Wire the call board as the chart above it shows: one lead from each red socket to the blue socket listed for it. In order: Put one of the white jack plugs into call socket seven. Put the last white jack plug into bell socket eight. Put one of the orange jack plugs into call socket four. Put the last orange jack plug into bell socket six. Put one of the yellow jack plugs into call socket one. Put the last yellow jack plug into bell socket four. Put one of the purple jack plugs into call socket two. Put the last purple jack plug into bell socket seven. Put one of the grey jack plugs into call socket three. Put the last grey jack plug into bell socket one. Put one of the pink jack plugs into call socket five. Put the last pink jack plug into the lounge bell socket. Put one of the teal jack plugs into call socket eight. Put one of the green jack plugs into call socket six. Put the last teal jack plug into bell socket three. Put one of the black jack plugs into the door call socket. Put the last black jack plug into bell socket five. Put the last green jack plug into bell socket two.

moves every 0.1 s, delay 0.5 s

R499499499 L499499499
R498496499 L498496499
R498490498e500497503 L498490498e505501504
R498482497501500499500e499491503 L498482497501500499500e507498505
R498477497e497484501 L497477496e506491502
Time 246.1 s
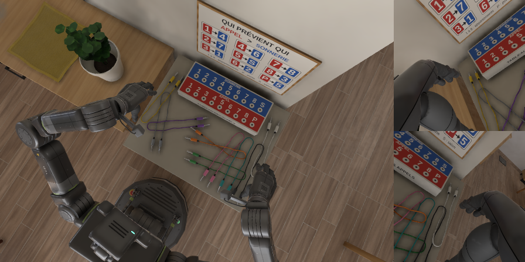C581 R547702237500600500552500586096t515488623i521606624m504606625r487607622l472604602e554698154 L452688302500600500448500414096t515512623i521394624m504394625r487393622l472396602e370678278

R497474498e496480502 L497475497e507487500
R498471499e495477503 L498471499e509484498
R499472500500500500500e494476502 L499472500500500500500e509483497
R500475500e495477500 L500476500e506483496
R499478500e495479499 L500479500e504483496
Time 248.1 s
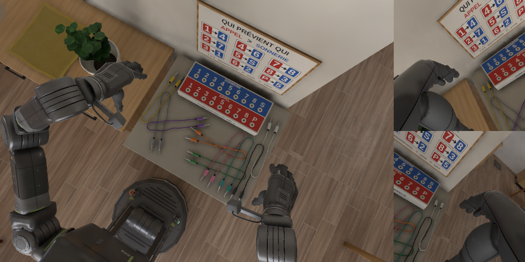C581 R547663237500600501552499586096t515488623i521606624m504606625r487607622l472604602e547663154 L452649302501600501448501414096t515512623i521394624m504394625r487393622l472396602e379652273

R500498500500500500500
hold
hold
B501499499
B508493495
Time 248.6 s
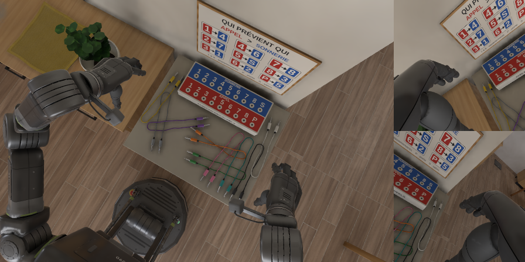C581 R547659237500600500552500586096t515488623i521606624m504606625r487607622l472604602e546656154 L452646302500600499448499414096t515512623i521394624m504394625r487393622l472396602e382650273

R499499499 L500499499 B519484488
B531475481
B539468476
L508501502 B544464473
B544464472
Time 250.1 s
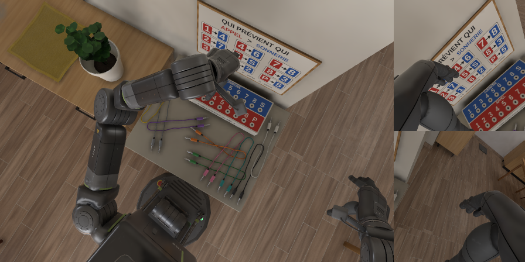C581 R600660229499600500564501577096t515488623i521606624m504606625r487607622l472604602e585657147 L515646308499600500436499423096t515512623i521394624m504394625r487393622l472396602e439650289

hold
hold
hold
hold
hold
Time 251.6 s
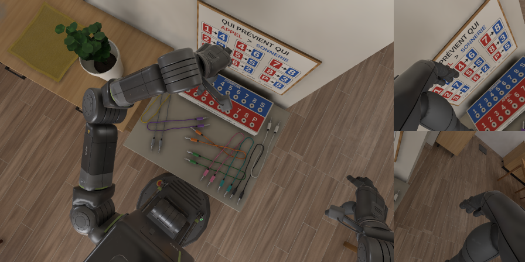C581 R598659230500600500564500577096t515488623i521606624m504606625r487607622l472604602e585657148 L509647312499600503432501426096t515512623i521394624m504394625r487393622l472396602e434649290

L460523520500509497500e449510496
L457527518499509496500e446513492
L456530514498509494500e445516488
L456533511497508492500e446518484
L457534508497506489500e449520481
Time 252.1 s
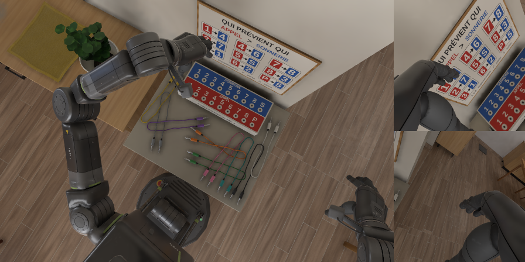C581 R598659230500600500564500577096t515488623i521606624m504606625r487607622l472604602e585657147 L494654324500600508421505438096t515512623i521394624m504394625r487393622l472396602e413651292

L458534504497505487500e450524477
L460535500496503486500e454526474
L463534497496501485500e459528472
L466533496496499484500
L470531494496497483500
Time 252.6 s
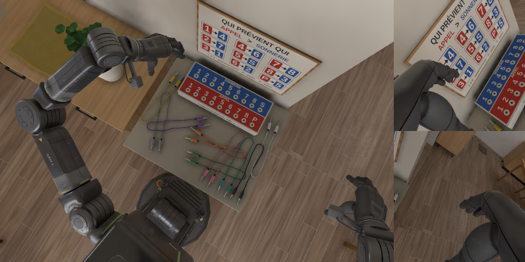C581 R598659230500600500564500577096t515488623i521606624m504606625r487607622l472604602e585657148 L471671332512599504413513452096t515512623i521394624m504394625r487393622l472396602e385658287

L474529493496496484500e473527469
L478526492497495485500e478527470
L482523492497494486500e482527472
L485520493497494487500
L487518493497494489500
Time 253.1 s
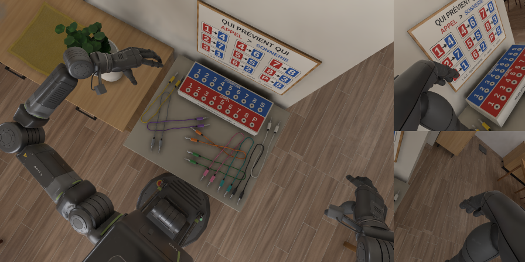C581 R598659230500600500564500577096t515488623i521606624m504606625r487607622l472604602e585657148 L452689331540592498419534452096t515512623i521394624m504394625r487393622l472396602e361673272

L490515494498494491500
L493511496498495493500
L495507497499497495500
L498504498499498497500
hold
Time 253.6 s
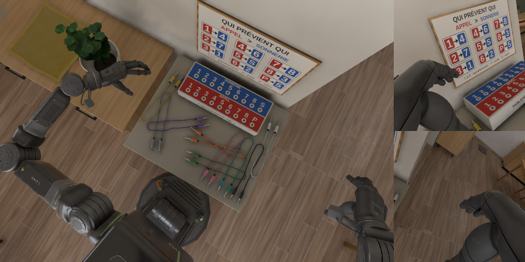C581 R598659230500600500564500577096t515488623i521606624m504606625r487607622l472604602e585657148 L442702328563578499436551442096t515512623i521394624m504394625r487393622l472396602e349687257

hold
hold
hold
hold
L501498499
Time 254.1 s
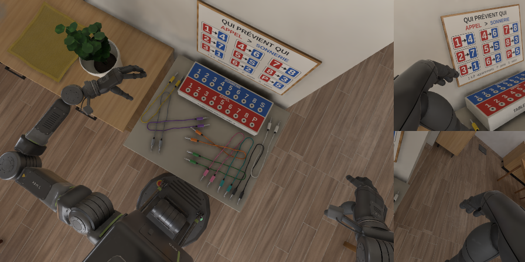C581 R598659230500600500564500577096t515488623i521606624m504606625r487607622l472604602e585657148 L440707326571571502446556437096t515512623i521394624m504394625r487393622l472396602e347693249

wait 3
Rm500499500
Ri498500500m500485500r500492501l500499501
Ri496500500m500453485r500462496l502480507
Ri495500500m501445465r502437471l505448498
Rm502459453r502447450l507438471
Ri498500500m502483465r502475452l505460452
Rl502487464
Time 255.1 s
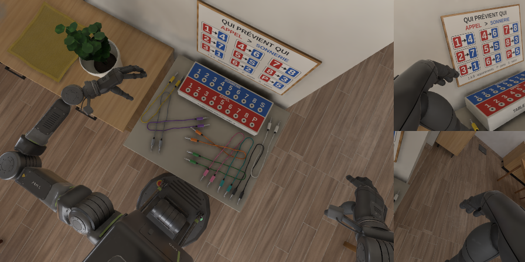C581 R598659230500600500564500577096t515488623i521606624m504606625r487607622l472604602e585657148 L440707326571571501446555437096t515512623i521394624m504394625r487393622l472396602e347693249

Rm501499495l500500483
hold
Rm500500499r501500498l500501497
R499501501501499501500
R497503504502499503500r500500499
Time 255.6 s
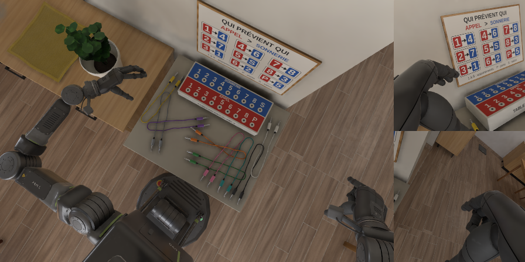C581 R598659230500600500564500577072t515488623i516604624m506545580r489540576l479538578e585657148 L440707326571571501446555437096t515512623i521394624m504394625r487393622l472396602e347693249

R494505507502498505500
R491507510503497506500l501500500
R488508513505496508500 L500499499
R484509515506496511500
R481510517507495514500e502510503
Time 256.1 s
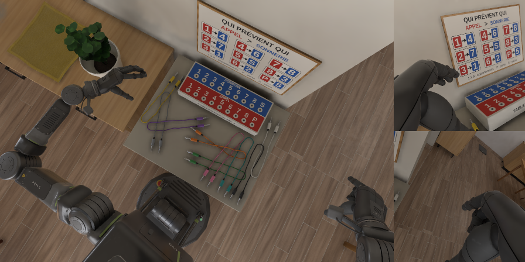C581 R597659230500600500563500577072t515488623i515606624m506544574r490540566l478539560e585657148 L440707326571571501446555437096t515512623i521394624m504394625r487393622l472396602e347693249

R478510518508495516500e502509501
R475508519509495518500
R472508519509495521500
R469504520510496525500
R468502520510496528500
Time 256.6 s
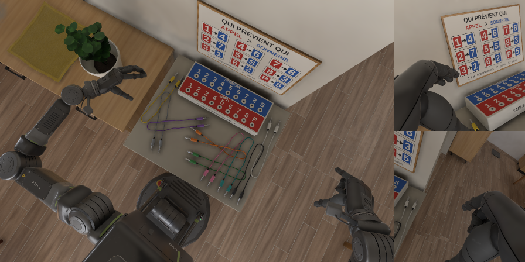C581 R591663236486599507559503581072t515488623i515606624m506544574r490540566l479539560e585661149 L440706326571571501446555437096t515512623i521394624m504394625r487393622l472396602e347693249

R469498518510497530500e501519503
R470494516510498534500e500521501
R474489514509499537500e500523502
R479485513508500540500e499526502
R487482511507502543500e498530501
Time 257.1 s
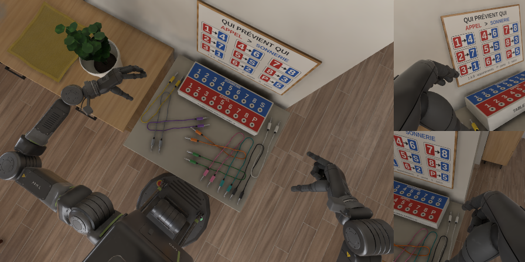C581 R575667248451585519549509587072t515488623i515606624m506544574r490540566l479539560e586668152 L440706326571571501446555437096t515512623i521394624m504394625r487393622l472396602e347693249

R496478509506503546500e497529500
R507479508505504549500e496530498
R520481507503505552500e495532498
R533486505501505555500e493533497
R546495504499505557500e492534495
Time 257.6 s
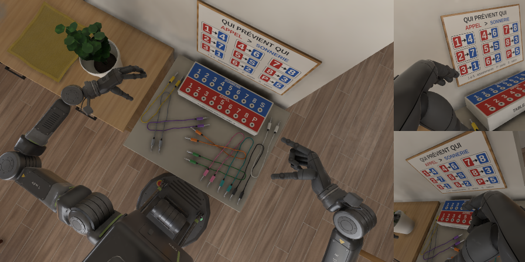C581 R558661257410534527536523591072t515488623i515606624m506544574r490540566l479539560e586680154 L440707326571571501446555437096t515512623i521394624m504394625r487393622l472396602e347693249

R557506503497506559500e490534493
R565523502495507561500e488535491 L501499499
R566539503492505565500e486533492
R547543509491499560500e489525497
R519533515492494549500e493514504
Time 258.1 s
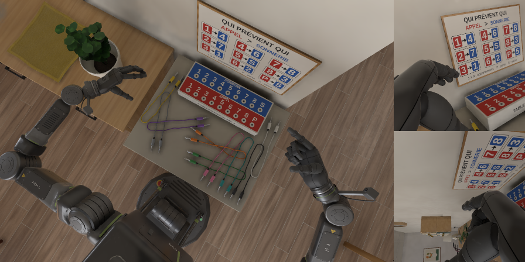C581 R564648262421448534513541590072t515488623i515606624m506544574r490540566l479539560e584696153 L440707326571571501446555437096t515512623i521394624m504394625r487393622l472396602e347693249

R500523519493491540500e496507508
R494518519495490537500e497504510
R497520519496491539500e497503511
R503521518497494541500
R509525518497497544500
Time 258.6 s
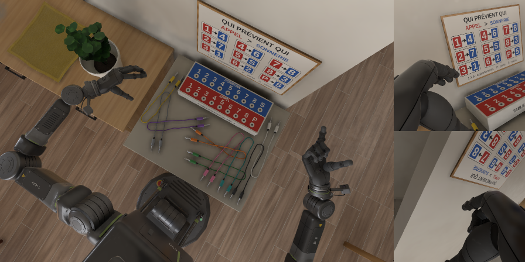C581 R598660266512413548469543585072t515488623i515606624m506544574r490540566l479539560e578712149 L440706326571571501446555437096t515512623i521394624m504394625r487393622l472396602e347693249

R512528517498499547500e496502516
R511530516500500548500e496501516
R509530515501502548500e495502516
R505531514502503547500e495502517
R501530513503504547500e494502516
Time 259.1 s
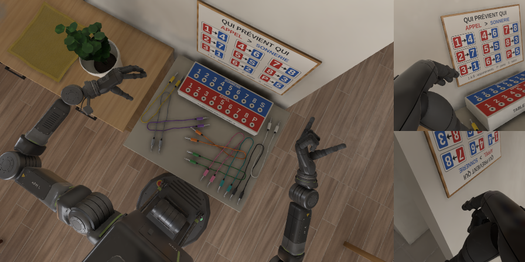C581 R600673277558447561434513574072t515488623i515606624m506544574r490540566l479539560e576715155 L440706326571571501446555437096t515512623i521394624m504394625r487393622l472396602e347693249

R497529511505506546500e494502516
R495528510505508544500e494501516
R494528509505509543500e493501516
R493526509506511541500e493500517
R493526507505514539500e493499517
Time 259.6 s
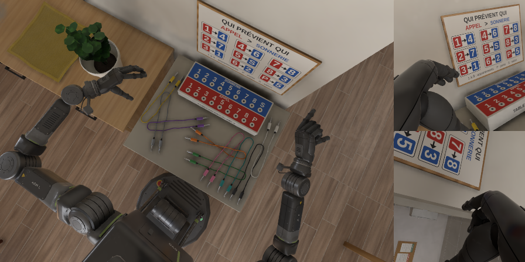C581 R605692286578511561448458574072t515488623i515606624m506544574r490540566l479539560e573717164 L440707326571571501446555437096t515512623i521394624m504394625r487393622l472396602e347693249

R494526505504516536500e494498517
R494525503503518533500e494496517
R494524502503520530500e493496517
R494520500504521527500e493496517
R494519498504522525500e493496515
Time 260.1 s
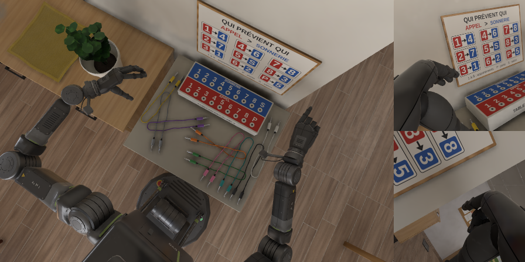C581 R602708291559560555501432573072t515488623i515606624m506544574r490540566l479539560e570717172 L440707326571571501446555437096t515512623i521394624m504394625r487393622l472396602e347693249

R495516497505522522500e494495515
R495514496505522519500e494495514
R495513495504522517500e493496514
R494510494504522515500e493495514
R495508494504521513500e494495513
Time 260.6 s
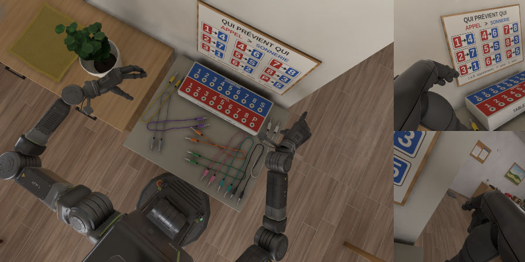C581 R597724293527585545567450555072t515488623i515606624m506544574r490540566l479539560e566716181 L440707326571571501446555437096t515512623i521394624m504394625r487393622l472396602e347693249

R495506493504520511500e494496512
R496506492503519509500e494496510
R495504493504518508500e494496510
R496503493503516506500e495496509
R497503493503514505500e495497508
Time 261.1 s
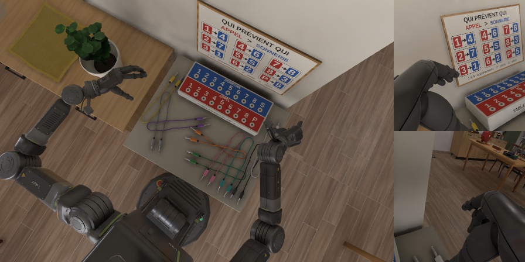C581 R594733291514589544596476517072t515488623i515606624m506544574r490540566l479539560e562714188 L440707326571571501446555437096t515512623i521394624m504394625r487393622l472396602e347693249

R497502493503513504500e495497507
R497502493502512503500e496497507
R497501494501510502500e497497506
R498500496501508502500e497498505
R499498497501507501500e497498504
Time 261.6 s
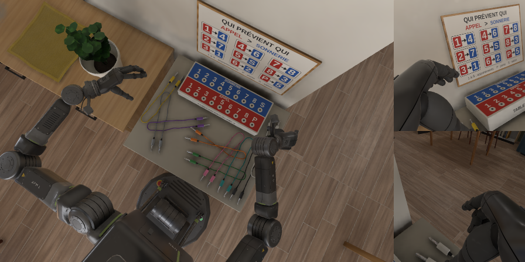C581 R591736288515588546598493482072t515488623i515606624m506544574r490540566l479539560e560712193 L440707326571571501446555437096t515512623i521394624m504394625r487393622l472396602e347693249

R499499496501505501500
hold
hold
hold
hold
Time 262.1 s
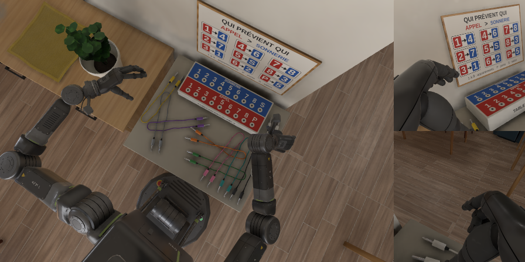C581 R590737286520587545592499462072t515488623i515606624m506544574r490540566l479539560e558711196 L440707326571571501446555437096t515512623i521394624m504394625r487393622l472396602e347693249

hold
R501498498
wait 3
R501501499500501499500t500504501i500496501
R502502499t500510501i500491501
R502504499500501499500t500511501i500488501
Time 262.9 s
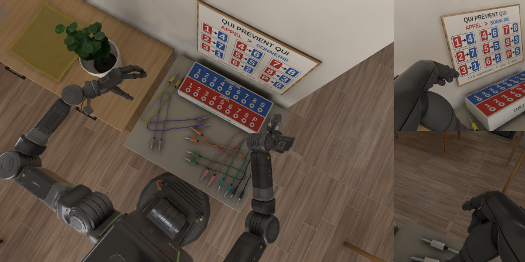C581 R589737285521587545591500458072t515488623i515606624m506544574r490540566l479539560e558711196 L440707326571571501446555437096t515512623i521394624m504394625r487393622l472396602e347693249

R502505498499501498500t500511500i500487496
R502506498499501498500t500510496i500494500
R503506499499502498500t500505498i500496496
R503506499499502498500t500504497i500499500
R502506499499501497500t500506502i500491499m500500499r500500499l500500499
R503506498499501497500t500499501i500499498m499500500r501500500
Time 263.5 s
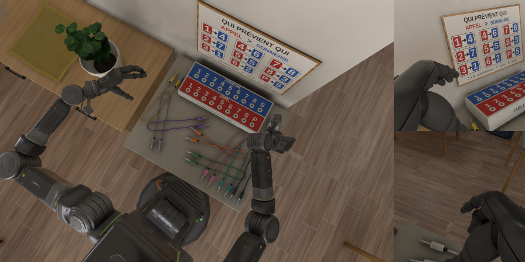C581 R590738285523587545590499457058t515497624i515596625m506544574r490540566l479539560e557711196 L440707326571571501446555437096t515512623i521394624m504394625r487393622l472396602e347693249

R503506498499501498500t500501500i500499500m500500501r501500500
R503507498499501498500t500508500i500494500m500500498r500500499l500500499
R503507499499502498500t500498498i500502499m501500500r499500500l500500501
R502505499499502498500t500499500i500500499l500500501
R501504499t500505500i500495499m500500499r500500499l500500499
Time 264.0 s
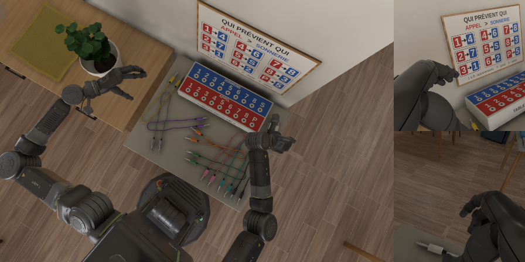C581 R592742284528586542589494454042t515508622i515586623m506544574r490540566l479539560e556712197 L440707326571571501446555437096t515512623i521394624m504394625r487393622l472396602e347693249

R501504498500501499500t501516499i501485498m500500497r500500497l501500497
R502503498
Rt501508499i501494499m500500497r500500497l501501497
Rt500501500i500501500m500500497r500500497
Rt500498501m500500497l500500498
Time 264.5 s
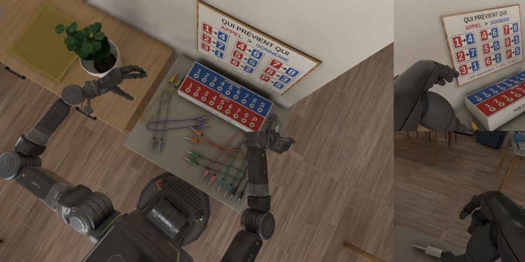C581 R593745284532586539587489452040t516509622i515584621m507544574r490540566l478539560e554713198 L440707326571571501446555437096t515512623i521394624m504394625r487393622l472396602e347693249

Rm500500497r500500497l500500498
R500499500t500499500m500500497l500500498
R501504504m500500497r500501497l500501498
R501509509t500501499m500500497l500501498
R501514513t500501500i500499500m500501498l500501498
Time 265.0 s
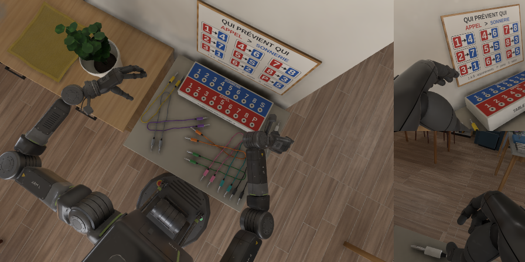C581 R594747284533586539587488451019t516524621i516570619m507544569r490540561l479540555e553713198 L440707326571571501446555437096t515512623i521394624m504394625r487393622l472396602e347693249

R501516516m500501498r500501499e483487520
R501517514l500501499e483485520
R502515510500500499500r500501499e483487517
R501513504r499501499e487493511
R500509501r499502499e493497506
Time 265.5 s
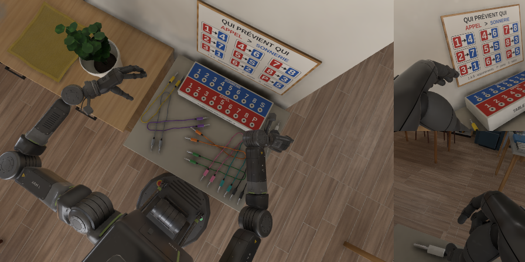C581 R594749286533586539587488451021t516522622i516572620m507544565r490541558l478541552e551713201 L440707326571571501446555437096t515512623i521394624m504394625r487393622l472396602e347693249

R496504501e495498504
R493501502r500501500e494497504
R491499503e493497505
R490499503e493497505
R492499502e495497504
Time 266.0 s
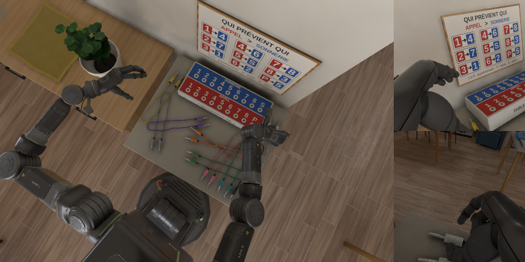C581 R594758292534586539587487451020t516523622i516571620m507545563r490542556l478542551e543707209 L440707326571571501446555437096t515512623i521394624m504394625r487393622l472396602e347693249

R498499500e498497502
R506499496e504497499
R511499493
R512499493
R509499495
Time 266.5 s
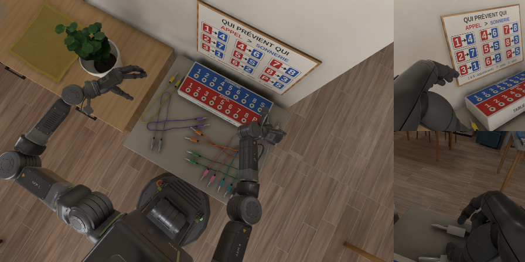C581 R591759294534586539587488452020t517523622i516571620m507545563r490543556l478542551e540706211 L440707326571571501446555437096t515512623i521394624m504394625r487393622l472396602e347693249

R504496497501499501500
R500493498501499502500t500504499i500497499
R498492498501499502500t502518495i502484495m500500501r500500501l501499501
R497490497501498502500t499481500i499514497m500499512r500497510l501497509
R497491494502498503500t498480496i499513490e519498487
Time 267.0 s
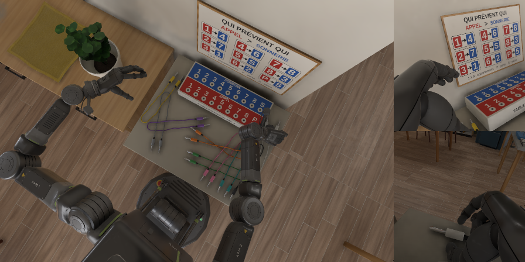C581 R593759293534586539587488451020t517523622i516571620m507545563r490543556l478542551e543705210 L440707326571571501446555437096t515512623i521394624m504394625r487393622l472396602e347693249

R496492490502498504500t498486488i499509491
R496494488501497503500t500501486i501495493
R496496487501497503500t501509490i501492498
R498498488501498503500t501510496
R499499490501498503500t501509498i501495500
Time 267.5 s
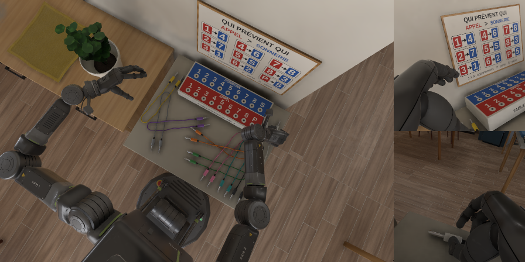C581 R593756292531586541588491453010t517529620i517565617m507544566r490542559l479540553e548705207 L440707326571571501446555437096t515512623i521394624m504394625r487393622l472396602e347693249

R499499492501499502500t501507499i501497499
R499500493501499502500t500509496i502488494m500500497r500500498l500500498
Rt500495500i500498500m499500500r500500501l501500500
Rt500498501r500500501
Rt500499501i499501502m500500501r500500501l500500501
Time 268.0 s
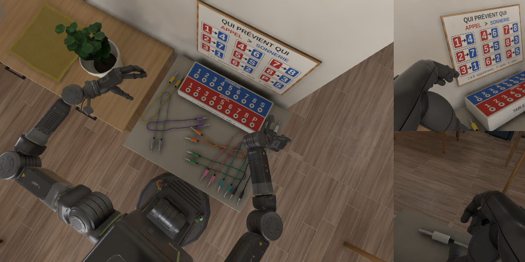C581 R591754287524587544590497457021t516520607i517569608m507544575r490540566l479539560e558706198 L440707326571571501446555437096t515512623i521394624m504394625r487393622l472396602e347693249

Rt501512496i502490495m500500498r500500498l500500498
R501499500t501502500i500501500m501500500r501500500l499500500
R503502505t500500501i499504502m500500501r500500501l500500501
R506506511r500500501l500500501
R508510516
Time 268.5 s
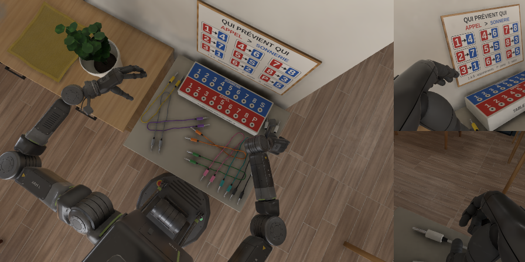C581 R591754284521587545591500458014t517525606i518563607m506544574r490540566l479539559e561707194 L440707326571571501446555437096t515512623i521394624m504394625r487393622l472396602e347693249

R508512516i500501500
R506513512
R504512506
R502512501
R500512499
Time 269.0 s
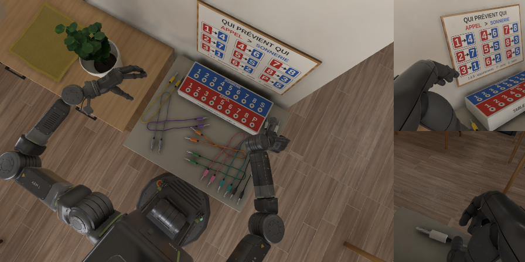C581 R592756287521587545591500458010t517529606i518564608m506544574r490540566l478539560e559707197 L440706326571571501446555437096t515512623i521394624m504394625r487393622l472396602e347693249

hold
R499502499
R500502499t500502501i500498501
Rt500504501i500496501
Ri500495500
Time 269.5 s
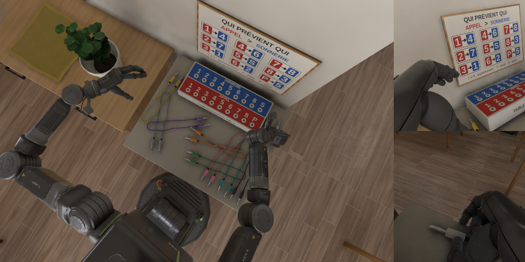C581 R595763293521587545591500458010t517529606i518565608m506544574r490540566l478539560e550707205 L440707326571571501446555437096t515512623i521394624m504394625r487393622l472396602e347693249

Ri500495500
Rt499502500i500495500
Ri500495500
Rt500503498i501495498m500500499
Rt501513493i503486492m500500497r500500497l501500498
